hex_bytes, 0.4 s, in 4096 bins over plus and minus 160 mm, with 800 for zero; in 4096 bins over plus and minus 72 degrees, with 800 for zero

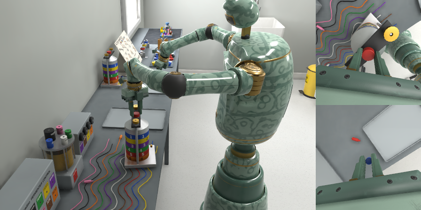R -13 763 1953, -32 93 17, 49 1 87, 16. L -105 670 1257, 0 100 -2, 84 1 54, 30. Base. Camera 920, 0 45 89, 100 1 0

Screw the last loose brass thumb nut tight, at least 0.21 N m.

6164686B88947F466BFF7800800800800800800FFF800800800
